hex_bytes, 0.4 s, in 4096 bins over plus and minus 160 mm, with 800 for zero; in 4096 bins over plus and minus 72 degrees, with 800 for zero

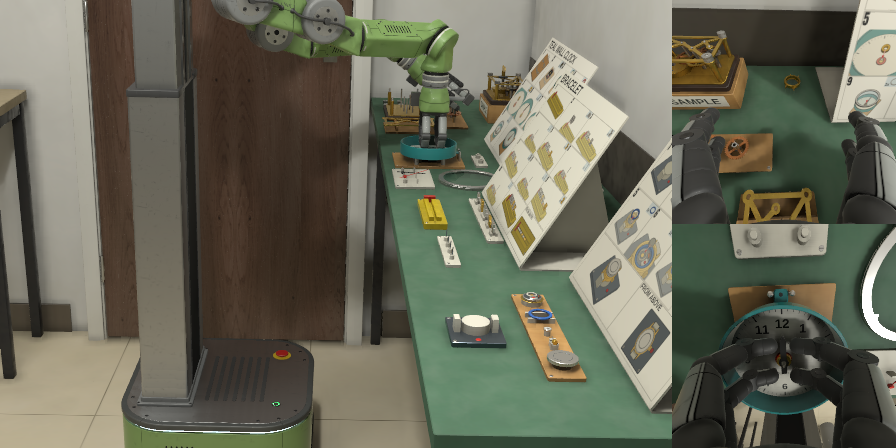R 233 557 2141, -1 100 0, -1 0 -100, 11, tips 19 -14 131, 18 14 131, -18 14 130, -18 -14 131. L 330 492 2458, 82 57 -4, -4 0 -100, 126, tips 18 79 144, 18 -79 144, -18 -79 144, -18 79 144. Base. Camera 587, 1 33 94, 100 -2 0

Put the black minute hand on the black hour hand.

6689F26827F77E87F1E90800800800800800800800800800800800800800800800800800800000800800800800800800800800800800800800800800800
